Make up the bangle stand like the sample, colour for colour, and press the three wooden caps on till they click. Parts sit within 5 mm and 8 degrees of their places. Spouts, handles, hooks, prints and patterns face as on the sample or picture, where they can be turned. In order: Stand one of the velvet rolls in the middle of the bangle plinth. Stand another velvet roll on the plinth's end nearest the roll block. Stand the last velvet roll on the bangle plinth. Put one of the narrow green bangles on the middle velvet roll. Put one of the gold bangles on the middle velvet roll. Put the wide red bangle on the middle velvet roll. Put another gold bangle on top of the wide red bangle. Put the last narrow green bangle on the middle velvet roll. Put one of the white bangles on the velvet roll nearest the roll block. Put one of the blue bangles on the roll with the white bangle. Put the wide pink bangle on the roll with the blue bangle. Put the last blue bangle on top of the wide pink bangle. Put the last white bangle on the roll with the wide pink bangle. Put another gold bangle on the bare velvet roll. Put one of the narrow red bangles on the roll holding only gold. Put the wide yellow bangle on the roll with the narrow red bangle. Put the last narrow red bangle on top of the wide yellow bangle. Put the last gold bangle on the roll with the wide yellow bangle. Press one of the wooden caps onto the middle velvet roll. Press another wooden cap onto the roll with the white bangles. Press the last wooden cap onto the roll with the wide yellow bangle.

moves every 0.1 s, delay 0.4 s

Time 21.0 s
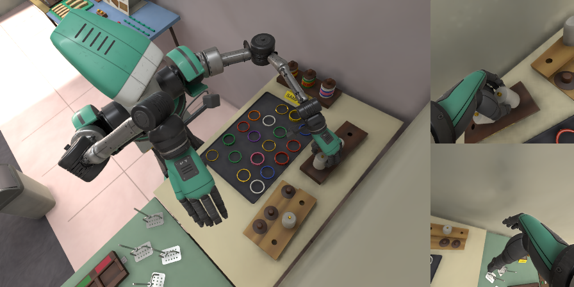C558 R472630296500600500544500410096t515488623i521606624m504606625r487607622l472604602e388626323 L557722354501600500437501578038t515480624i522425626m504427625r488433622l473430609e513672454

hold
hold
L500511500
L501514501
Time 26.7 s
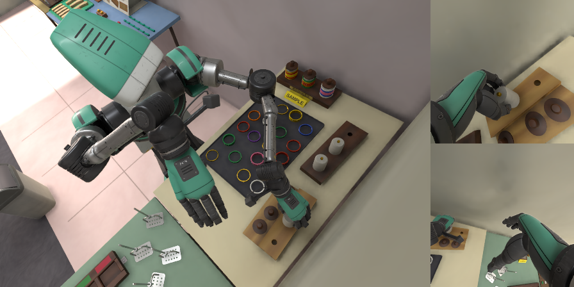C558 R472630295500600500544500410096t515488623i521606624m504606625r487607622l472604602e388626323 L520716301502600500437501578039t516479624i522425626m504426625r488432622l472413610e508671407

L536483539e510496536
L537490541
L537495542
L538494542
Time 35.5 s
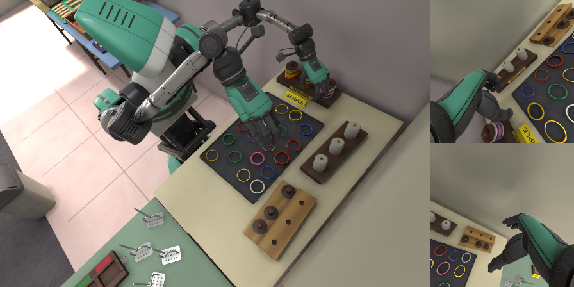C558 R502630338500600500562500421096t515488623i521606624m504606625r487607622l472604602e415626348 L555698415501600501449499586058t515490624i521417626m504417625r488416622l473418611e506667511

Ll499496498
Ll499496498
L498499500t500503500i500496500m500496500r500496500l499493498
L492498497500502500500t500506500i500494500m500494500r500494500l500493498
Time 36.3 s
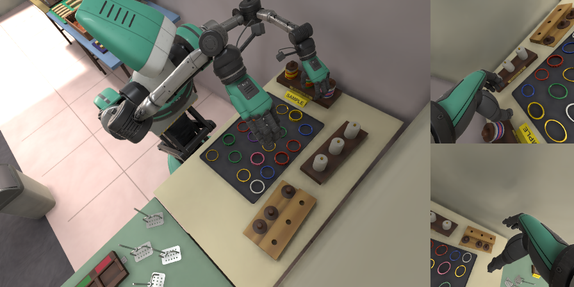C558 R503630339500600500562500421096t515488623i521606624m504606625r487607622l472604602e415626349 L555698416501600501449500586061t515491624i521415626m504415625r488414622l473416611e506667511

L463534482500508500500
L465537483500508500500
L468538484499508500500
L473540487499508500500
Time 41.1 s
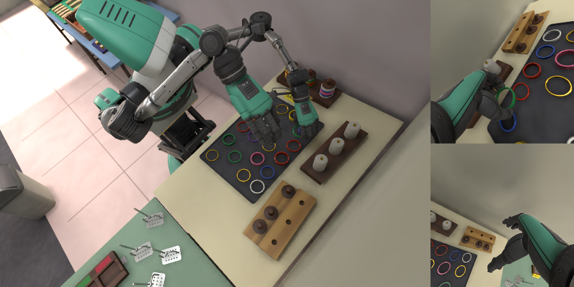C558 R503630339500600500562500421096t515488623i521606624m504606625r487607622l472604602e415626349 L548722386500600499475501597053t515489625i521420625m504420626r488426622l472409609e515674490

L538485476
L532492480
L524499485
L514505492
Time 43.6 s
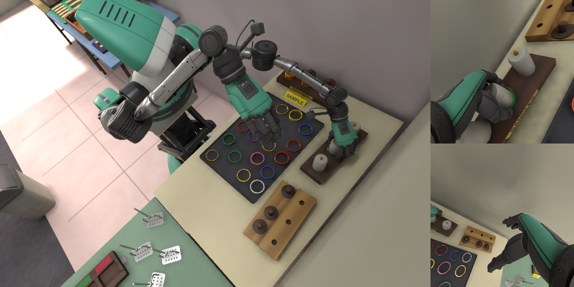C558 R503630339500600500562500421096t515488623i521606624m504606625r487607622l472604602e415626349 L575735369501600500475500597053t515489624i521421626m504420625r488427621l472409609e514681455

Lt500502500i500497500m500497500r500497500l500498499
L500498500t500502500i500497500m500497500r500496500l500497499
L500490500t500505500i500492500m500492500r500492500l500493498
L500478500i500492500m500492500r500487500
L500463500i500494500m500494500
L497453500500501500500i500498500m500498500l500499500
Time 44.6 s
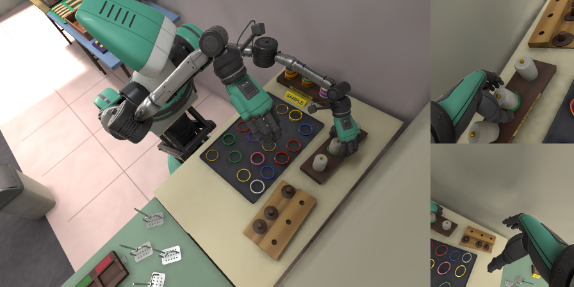C558 R503630339500600500562500421096t515488623i521606624m504606625r487607622l472604602e415626349 L574719369501600500476500597070t515495624i521411626m504411625r488411621l473405607e516675457

L444502503498507501500
L443507502498507501500
L443509502498507501500e499503523
L443509502497507501500e499501519
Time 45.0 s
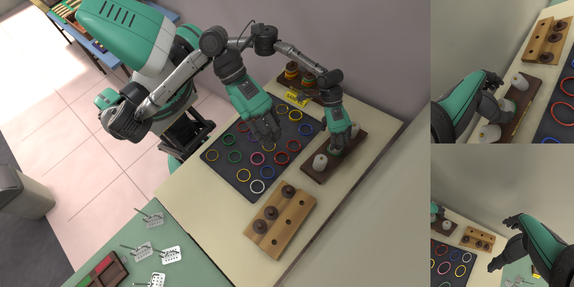C558 R503630339500600500562500421096t515488623i521606624m504606625r487607622l472604602e415626349 L555711370502600497485503599070t515496624i521411626m504411625r488411621l473409608e517672470

L443509502497507501500
L444509502498507501500
L444509502498507501500
L444508501498507501500
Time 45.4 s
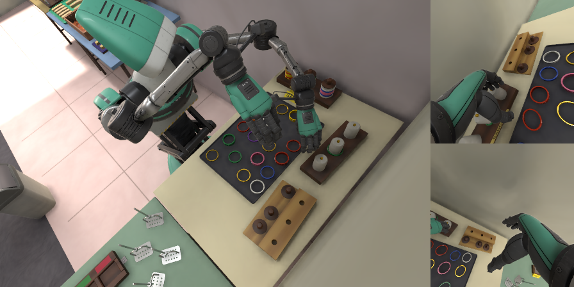C558 R503630339500600500562500421096t515488623i521606624m504606625r487607622l472604602e415626349 L535714370502600493493507600070t515496624i521411626m504411625r488411621l473409608e517673480

L444509502498507501500
L444508502498507501500
L444509502498507501500e500503496
L444509502498507501500
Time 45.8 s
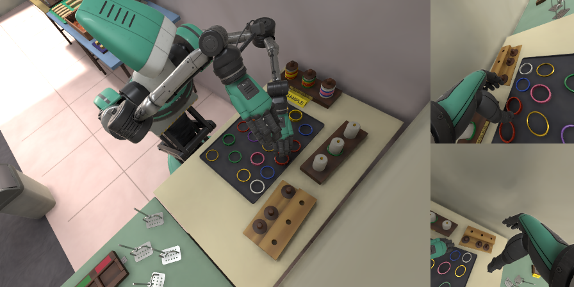C558 R503630339500600500562500421096t515488623i521606624m504606625r487607622l472604602e415626349 L508718370500599490505510599070t515496624i521411626m504411625r488411621l473409608e516675483

L445508502497507500500
L445509502498507500500
L445509502498507501500
L445510502498507501500
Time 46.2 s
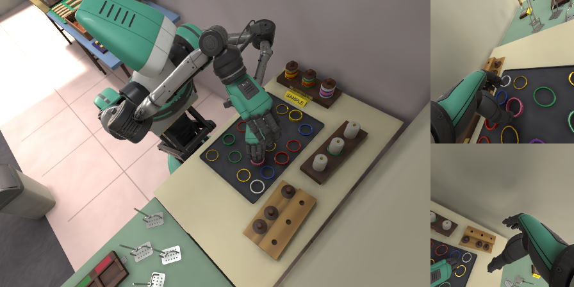C558 R503630339500600500562500421096t515488623i521606624m504606625r487607622l472604602e415626349 L488721370499599487513513598070t515496624i521411626m504411625r488411621l473409608e516677482

L446511502498507500500
L450512502498506500500e496515475
L460515501498505500500
L470517501498504500500
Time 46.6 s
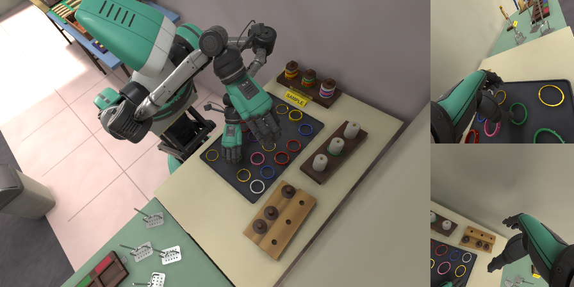C558 R503630339500600500562500421096t515488623i521606624m504606625r487607622l472604602e415626349 L464725370497599484523517596070t515496624i521411626m504411625r488411621l473409608e516682475

L484515501
L494511501
L499506501
L500502500
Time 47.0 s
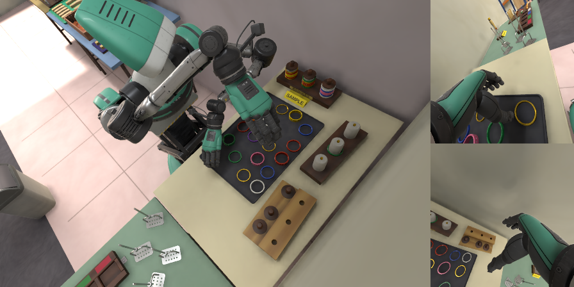C558 R503630339500600500562500421096t515488623i521606624m504606625r487607622l472604602e415626349 L447731370496598481530519593070t515496624i521411626m504411625r488411621l473409608e514689466

hold
hold
L500505500
L499510499
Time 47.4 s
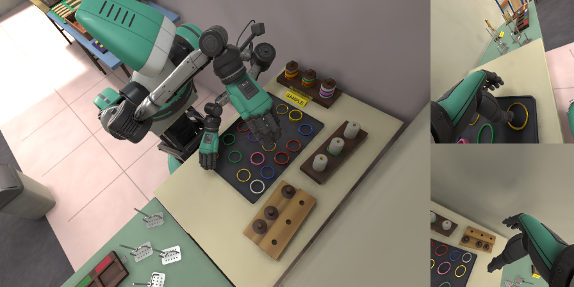C558 R503630339500600500562500421096t515488623i521606624m504606625r487607622l472604602e415626349 L445734370496598481530520593070t515496624i521411626m504411625r488411621l473409608e513692465

L499512499
L500510501
L506506505
L512502508
L514500510
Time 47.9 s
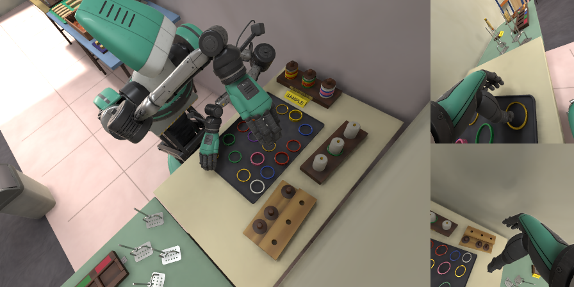C558 R503630339500600500562500421096t515488623i521606624m504606625r487607622l472604602e415626349 L445737370496598481531520593070t515496624i521411626m504411625r488411621l473409608e512693465

L513498509
L507491505
L503485502501501500500
L499489506505500498500e504487494
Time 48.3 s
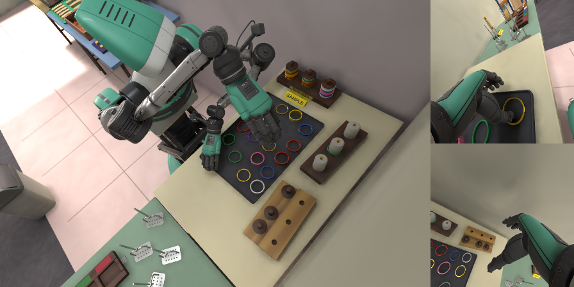C558 R503630339500600500562500421096t515488623i521606624m504606625r487607622l472604602e415626349 L448739372496598481531520593070t515496624i521411626m504411625r488411621l473409608e513693471

L497497512510500497500
L496501515512500496500
L497501514512500496500
L498500509508500497500
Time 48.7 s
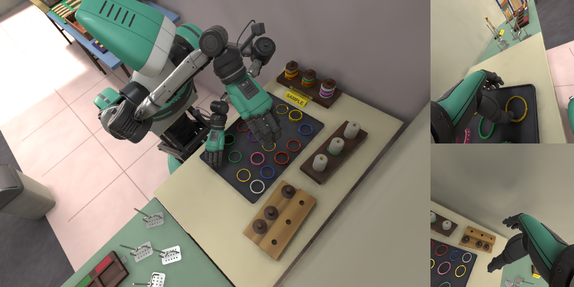C558 R503630339500600500562500421096t515488623i521606624m504606625r487607622l472604602e415626349 L451735374496598482531519593070t515496624i521411626m504411625r488411621l473409608e514688472

L499500504
hold
hold
L500508500499500501500t500496501i500501500m500503500r500503500l500505501
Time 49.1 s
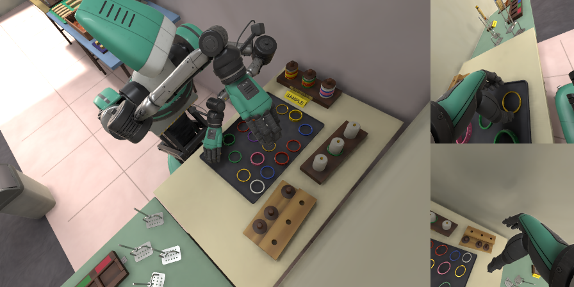C558 R503630339500600500562500421096t515488623i521606624m504606625r487607622l472604602e415626349 L450736380501600498531502595070t515496624i521411626m504411625r488411621l473409608e515685468

L500516501498500502500t500494501i500504500m500505500r500506500l500507501
L499517501t500494500l500507501
L500512500i500504500m500505500r500505500l500505500
L500507500t500498500i500504500m500505500r500505500l500504500
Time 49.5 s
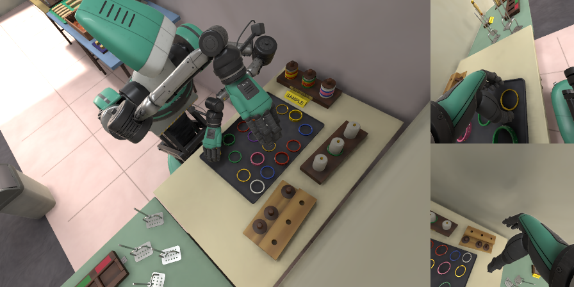C558 R503630339500600500562500421096t515488623i521606624m504606625r487607622l472604602e415626349 L450737381501600498531501595069t515495624i521411626m504411625r488411621l473410609e515686468

Lt500496500i500504500m500505500r500505500l500504500
Li500504500m500505500r500505500l500504500
Lt500495500i500505500m500505500r500505500l500504500
L500504500501500500500t501500500i500505500m501500500r500504500l500504500
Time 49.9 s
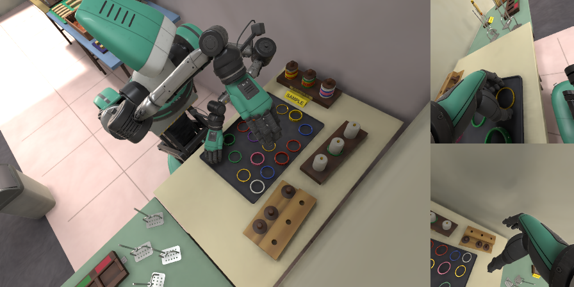C558 R503630339500600500562500421096t515488623i521606624m504606625r487607622l472604602e415626349 L450742381500600497531503595058t515490624i521416626m504418625r488418621l473419609e514689470

L500503500i500505500m500499500r500504500l500504500
L500498500t500497500i500501500m500501500r500502500l500501500
L502493501
L509483499500499500500
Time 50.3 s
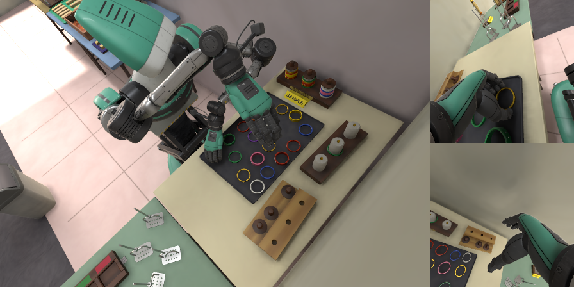C558 R503630339500600500562500421096t515488623i521606624m504606625r487607622l472604602e415626348 L450742381500600498531502595054t515490624i521421626m504421625r488425621l473423609e514689469

L520477498500497500500
L535476496500495500500
L546480494500494500500e505480523
L552484493500494500500e503482523
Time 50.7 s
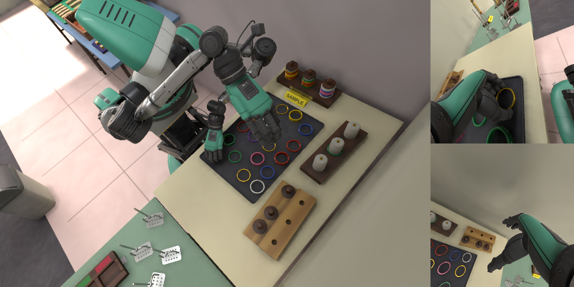C558 R503630339500600500562500421096t515488623i521606624m504606625r487607622l472604602e415626349 L451739381500600499531501595054t515490624i521420626m504421625r488426621l473425609e515687470

L555487493500494500500e501486521
L555487494500494500500
L554488494500494500500
L554488494500494499500
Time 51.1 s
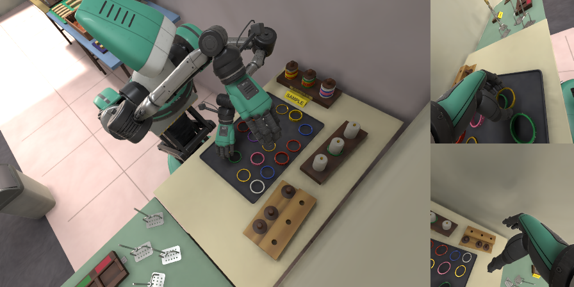C558 R503630339500600500562500421096t515488623i521606624m504606625r487607622l472604602e415626349 L469730379500600499523501597054t515490624i521420626m504421625r488426621l473425609e516679478

L554489494500495499500
L554488494500495500500
L554488493500494500500
L554488493500494499500e501494496
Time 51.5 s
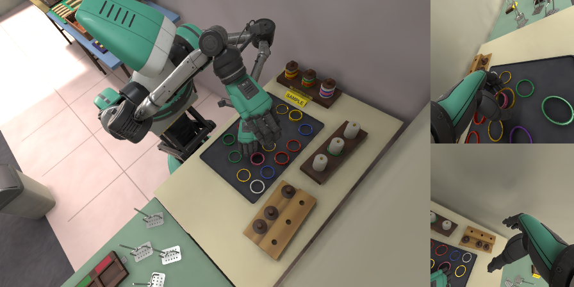C558 R503630339500600500562500421096t515488623i521606624m504606625r487607622l472604602e415626349 L495725377500600499514501599054t515490624i521420626m504421625r488426621l473425609e516676484

L554488494500494499500e502493492
L554488494500494500500
L554489494500494500500
L554488493500494499500
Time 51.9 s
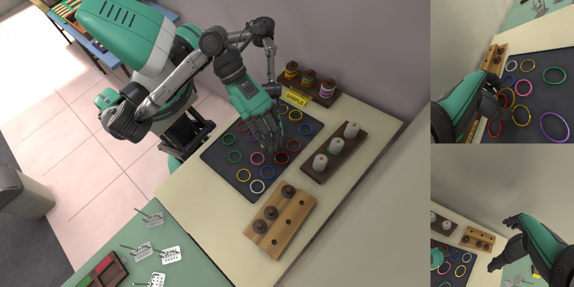C558 R503630339500600500562500421096t515488623i521606624m504606625r487607622l472604602e415626349 L515721375500600499507501600054t515490624i521420626m504421625r488426621l473425609e516674484

L554489494500494499500
L554488494500494499500
L554489494500494499500e500494472
L553490493500494499500e498493468
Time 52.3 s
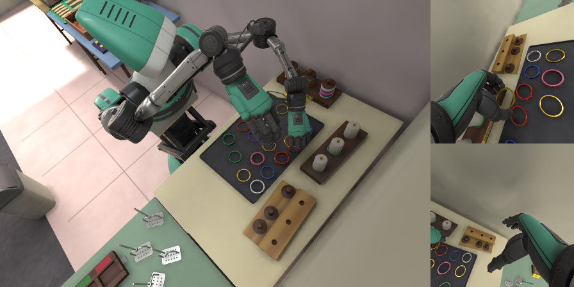C558 R503630339500600500562500421096t515488623i521606624m504606625r487607622l472604602e415626349 L541715373500600499497501600054t515490624i521420626m504421625r488426621l473425609e517673479

L551493494500494499500e496495464
L543500495500495499500e495497464
L533506496500497499500e493498468
L519509498500498499500
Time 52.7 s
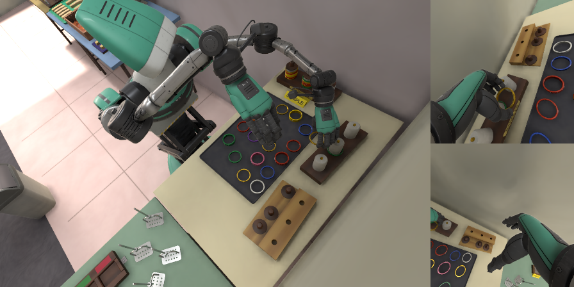C558 R503630339500600500562500421096t515488623i521606624m504606625r487607622l472604602e415626349 L560711371500600500490500600054t515490624i521420626m504421625r488426621l473425609e517671467

L507508499
L501506500
hold
hold
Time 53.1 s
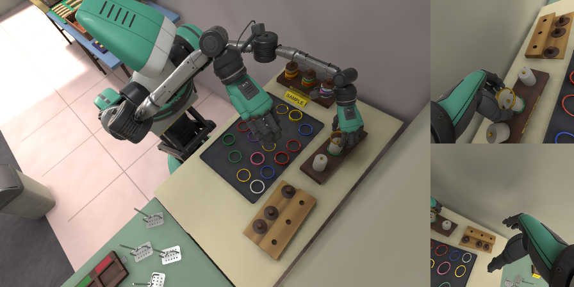C558 R503630339500600500562500421096t515488623i521606624m504606625r487607622l472604602e415626349 L575713369500600500485500599054t515490624i521420626m504421625r488426621l473425609e515670454

hold
L499507500500500499500
L498515500501500499500
L499523500501500499500
L499526500
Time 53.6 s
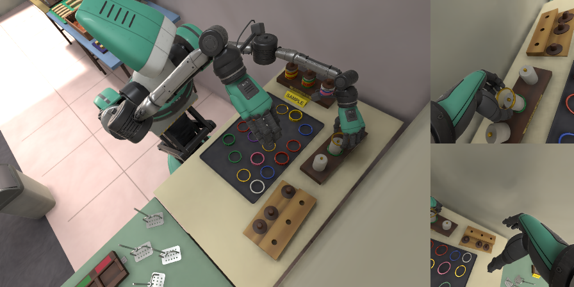C558 R503630339500600500562500421096t515488623i521606624m504606625r487607622l472604602e415626349 L575715369500600500485500599054t515490624i521420626m504421625r488426621l473425609e515671454

L500529500
L500528500
L500522500
L499514500
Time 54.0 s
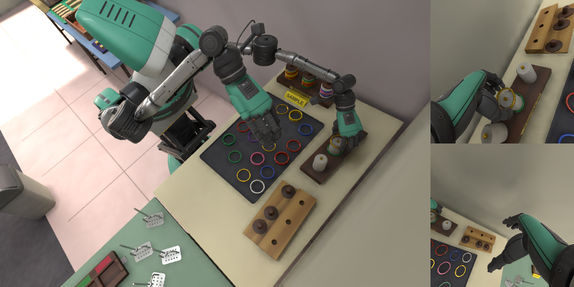C558 R503630339500600500562500421096t515488623i521606624m504606625r487607622l472604602e415626349 L574722369501600501485500599054t515490624i521420626m504421625r488426621l473425609e515675454

L500506500
hold
hold
hold
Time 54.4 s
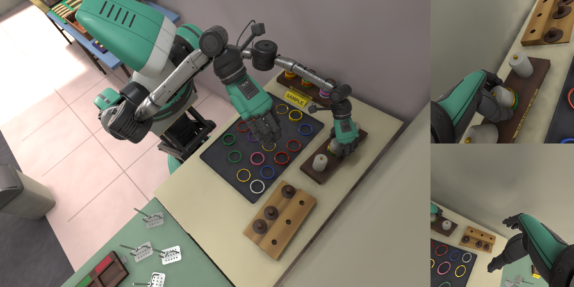C558 R503630339500600500562500421096t515488623i521606624m504606625r487607622l472604602e415626349 L574732369501600501485500599054t515490624i521420626m504421625r488426621l473425609e514679453

L500500501t500498500
L500499500t500499500i500501500m500501500
Lt500501500i500499500m500499500r500499500
Lt500501500i500498500m500498500r500498500l500498500
Lt500502500i500497500m500497500r500497500l500497500
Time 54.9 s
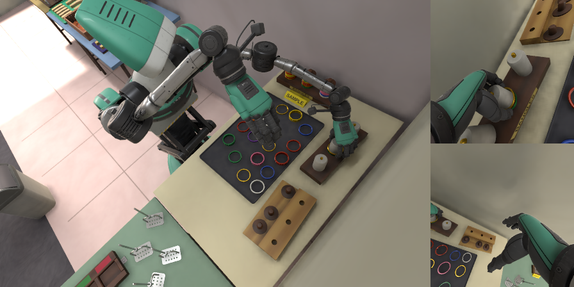C558 R503630339500600500562500421096t515488623i521606624m504606625r487607622l472604602e415626349 L574733369502600500485500599054t515490624i521420626m504421625r488426621l473425609e514680453

L499498500t500503500i500497500m500497500r500497500l500496500
L499489501t500506500i500493500m500493500r500491500l500491500
L500478501i500493500m500493500r500487500l500488499
L498464500500501500500t500502500e503482503
L493455499500503500500e504479506
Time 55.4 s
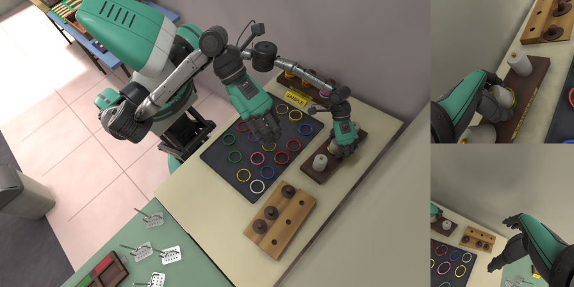C558 R503630339500600500562500421096t515488623i521606624m504606625r487607622l472604602e415626349 L574733369501600501485500599058t515491624i521418626m504418625r488424621l473422609e514679453

L476459499500505500500l500498500e506484519
L458473500500507501500e507492530
L448485500500509501500
L444494500500509501500
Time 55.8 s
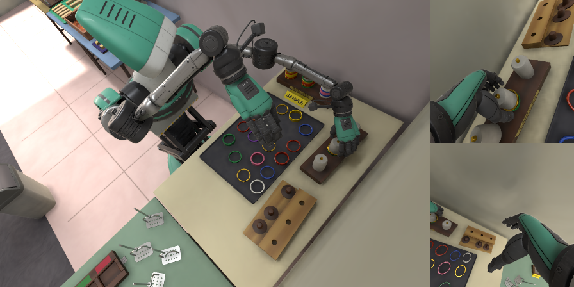C558 R503630339500600500562500421096t515488623i521606624m504606625r487607622l472604602e415626349 L574722369502600501486500599070t515496624i521411626m504411625r488412621l473410609e515673455

L443499499500509501500
L443504499500509501500
L445512499500509501500
L449521499500509500500e500506509
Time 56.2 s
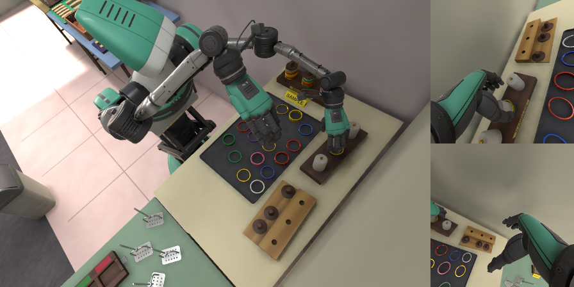C558 R503630339500600500562500421096t515488623i521606624m504606625r487607622l472604602e415626349 L557712369502600500497500600069t515495624i521411626m504411625r488411621l472409609e517671467

L459532499500509501500e499509505
L470540500500508501500
L482540500500507501500
L491534500500505500500
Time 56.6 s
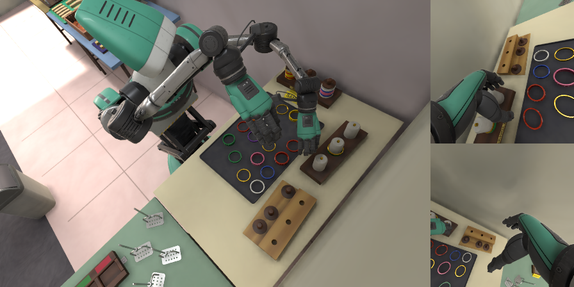C558 R503630339500600500562500421096t515488623i521606624m504606625r487607622l472604602e415626349 L534715368502600500509500600069t515495624i521411626m504411625r488411621l472409609e517673474

L497523500
L499514500
L500506500
hold
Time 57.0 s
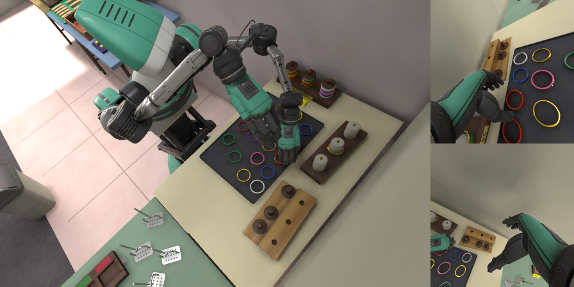C558 R503630339500600500562500421096t515488623i521606624m504606625r487607622l472604602e415626348 L523730367502600500520500598069t515495624i521411626m504411625r488411621l472409609e516679474

hold
hold
L500505500t500495500i500503500m500505500r500505500l500505501
L500510500499500500500
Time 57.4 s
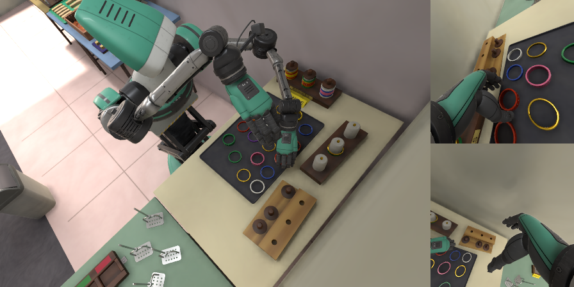C558 R503630339500600500562500421096t515488623i521606624m504606625r487607622l472604602e415626349 L522736367502600500521500598069t515495624i521411626m504411625r488411621l472409609e516681474

L499510500t500495500m500505500r500505500l500505500
L500507500t500496500i500503500m500505500r500505500l500504500
Lt500496500i500503500m500505500r500505500
Lt500496500i500503500m500505500r500505500l500504500
Lt500496500i500504500m500505500r500505500
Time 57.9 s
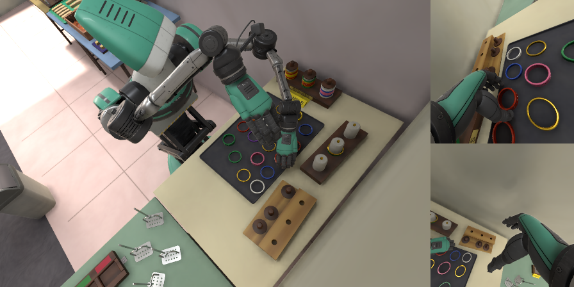C558 R503630339500600500562500421096t515488623i521606624m504606625r487607622l472604602e415626348 L522739367502600499521501598062t515491624i521413626m504415625r488415621l473414610e516682474

L499498500t500501500i500504500m501500500r500505500l500503500
L500492500i500504500r500505500l500504500
L501483500500499500500i500505500r500505500
L506469500500496500500t500499500i500500499m500501500r499500500e503485502
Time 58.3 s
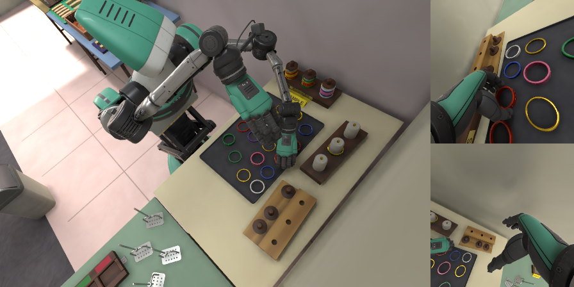C558 R503630339500600500562500421096t515488623i521606624m504606625r487607622l472604602e415626348 L522740367502600499521501598055t515488624i521417626m504420626r488422621l473419609e516683474

L513459500500493500500t500493499i500501499m500502499
L526456501500491500500t501492500r500498500
L537461501500491501500i499503500m500503500
L546468501500491501500t500494500i499504500m500504500r500501500l500501500
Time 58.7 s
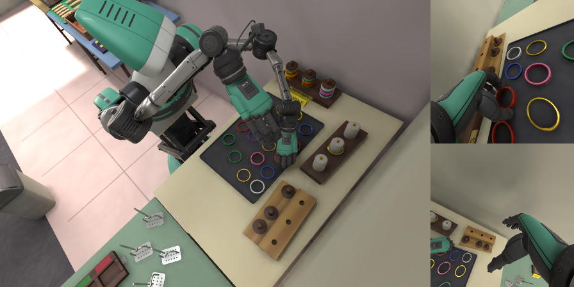C558 R503630339500600500562500421096t515488623i521606624m504606625r487607622l472604602e415626349 L523736367502600499520501598055t515490624i521421626m505419626r488427621l473423609e516680474

L550476501500491500500
L553481501500491499500i500504500
L554485501500491499500
L553487501500491499500e499490476
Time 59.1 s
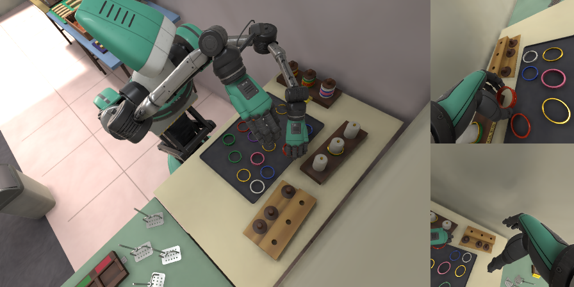C558 R503630339500600500562500421096t515488623i521606624m504606625r487607622l472604602e415626349 L535719368501600499508501600053t515488625i521419625m504420626r488425621l473423609e517674473

L551490502500491500500
L544496502500493499500
L534504501500495499500
L520508500
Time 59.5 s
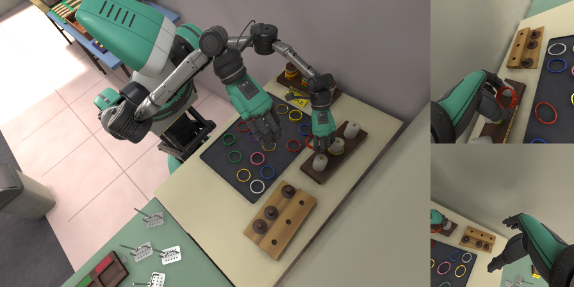C558 R503630339500600500562500421096t515488623i521606624m504606625r487607622l472604602e415626349 L560711369501600499493501600053t515488625i521420625m504420626r487426621l473424609e517671465

L507509500
L501506500
hold
hold
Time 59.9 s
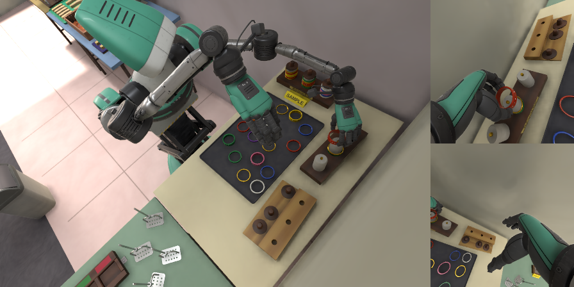C558 R503630339500600500562500421096t515488623i521606624m504606625r487607622l472604602e415626349 L574710370500600500485500599053t515488625i521420625m504420626r487426621l473424609e515670455

hold
hold
hold
L499507500501500497500
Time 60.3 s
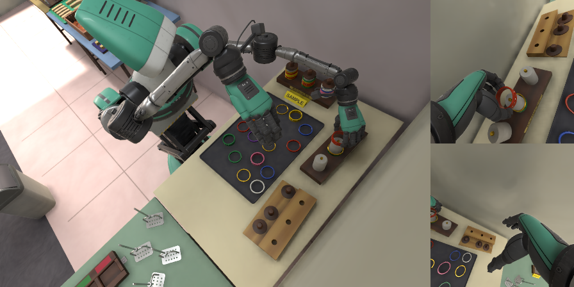C558 R503630339500600500562500421096t515488623i521606624m504606625r487607622l472604602e415626349 L575713370501600500485501599053t515488625i521420625m504420626r487426621l473424609e515671455

L499515500501500495500
L499521501
L500523501
L500526500
L500524499
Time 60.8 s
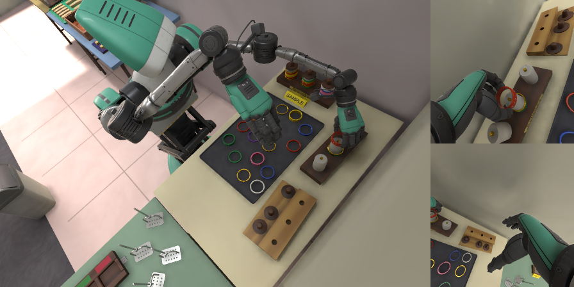C558 R503630339500600500562500421096t515488623i521606624m504606625r487607622l472604602e415626349 L575717370506600501485500599053t515488625i521420625m504420626r487426621l473424609e516672456

L499519500
L499512500
hold
hold
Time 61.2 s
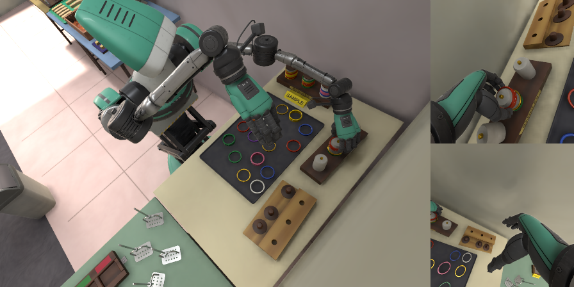C558 R503630339500600500562500421096t515488623i521606624m504606625r487607622l472604602e415626349 L575726370505600501485500599053t515488625i521420625m504420626r487426621l473424609e515677456

L500500501t499494499
hold
hold
L500500500
